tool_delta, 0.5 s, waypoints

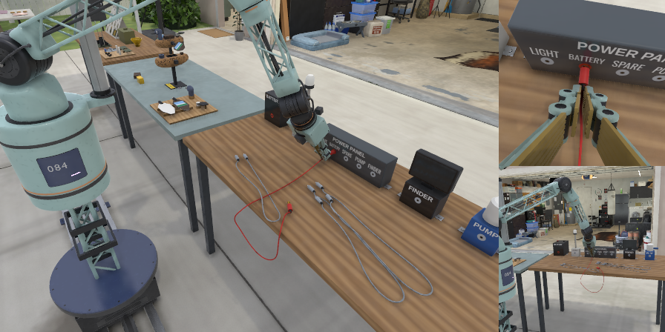R 304 688 1068, 47 82 34, 59 1 -81, 5. Base. Camera 742, 0 57 82, 100 0 0

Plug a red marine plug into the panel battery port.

R500499501500503500495 B500500502
